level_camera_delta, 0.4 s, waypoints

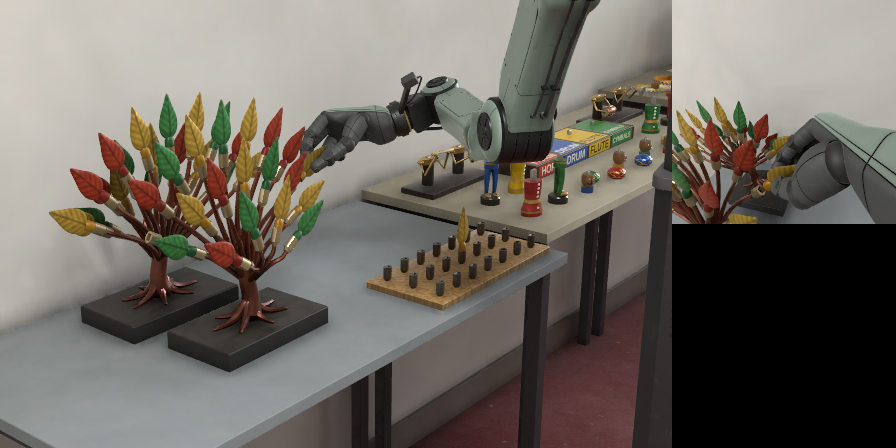R -44 538 1889, -58 52 -63, -78 -12 62, 1, tips 19 45 148, 30 66 150, 8 63 150, -13 52 67. Camera 780, 0 33 94, 100 1 0

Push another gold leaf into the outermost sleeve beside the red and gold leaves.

R494505493500500500499t501510497i499495498m500495497r500499501
